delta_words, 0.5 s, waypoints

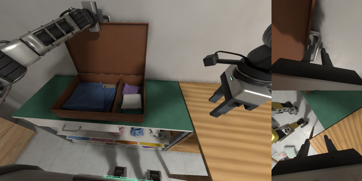R 256 252 160, 0 100 0, 44 0 90, 49. L -198 98 654, 12 7 99, 0 -100 7, 30. Base. Head 5 48. Camera 567, 0 74 67, 100 0 0

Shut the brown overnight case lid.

R right 0 L down 1 away 2 B500500500
